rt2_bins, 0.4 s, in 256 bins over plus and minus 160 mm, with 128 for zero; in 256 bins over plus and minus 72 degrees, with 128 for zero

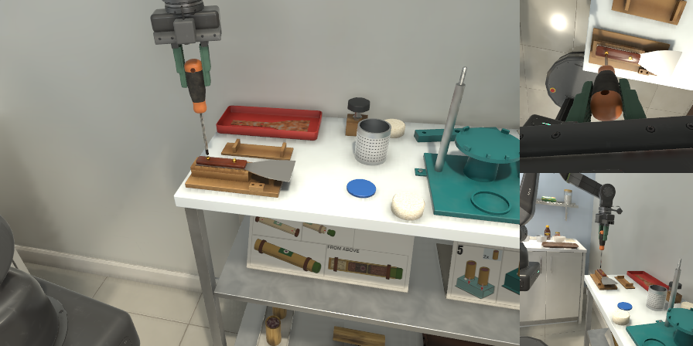R 519 -58 226, 0 0 -100, 43 -90 0, 31. Base. Camera -61 -446 492, 74 34 -58, 39 -92 -5

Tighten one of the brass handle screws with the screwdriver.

0 129 126 128 128 128 217 205 128 128 128
